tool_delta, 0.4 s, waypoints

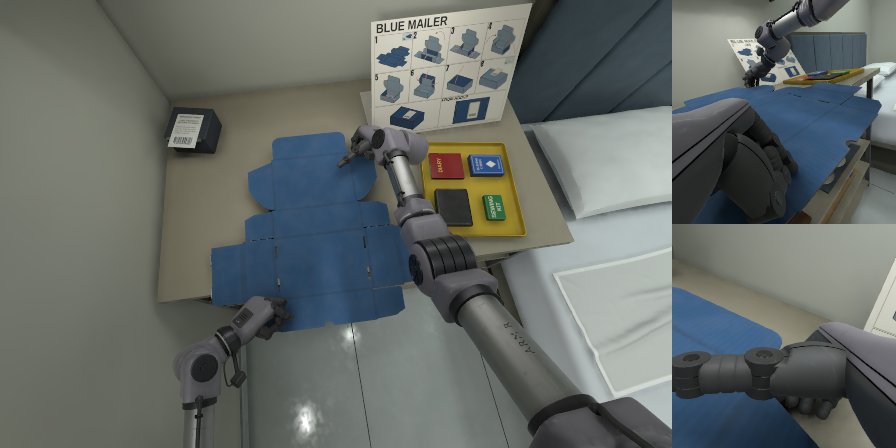R 56 743 520, -40 92 2, -26 -14 96, 39, tips 107 -16 71, 20 38 111, 5 40 110, -10 39 107, -27 39 98. L -118 754 50, 57 82 8, -37 34 -87, 0, tips 21 -44 80, 20 -45 124, 5 -44 74, -11 -40 66, -27 -37 60. Base. Head -9 69. Camera 1554, 0 93 36, 100 0 0

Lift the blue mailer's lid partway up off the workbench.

R507473497504500502501t499497499i500500500m500500500r500500500l500500500 L500500500t500500500i500496501m500500501r500500500l500500500 E501500
